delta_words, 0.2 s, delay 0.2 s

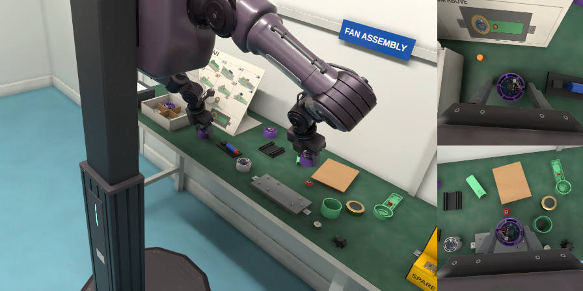R 349 664 1021, 33 89 30, 68 0 -73, 52. L 16 807 1378, 28 93 26, 69 -1 -72, 72. Base. Camera 829, 5 53 84, 100 -9 0

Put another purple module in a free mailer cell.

R left 14 up 4 away 14 ccw 1 close 10 L right 0 B500500500
